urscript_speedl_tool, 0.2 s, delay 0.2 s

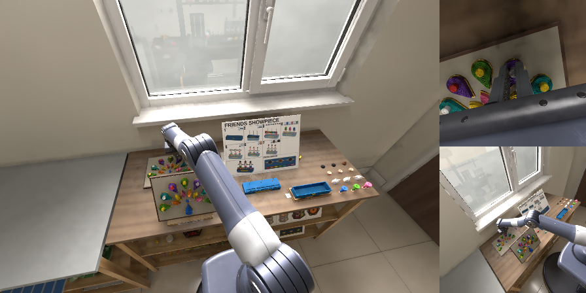R -236 742 659, -3 98 17, 99 0 17, 12. Base. Camera 785, 0 71 71, 100 0 0

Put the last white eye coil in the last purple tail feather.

speedl(in_tool([0.002, 0.001, 0.002, -0.01, 0.00, 0.00]), a=5)
rq_move(193)
set_base([0.000, 0.000, 0.00])
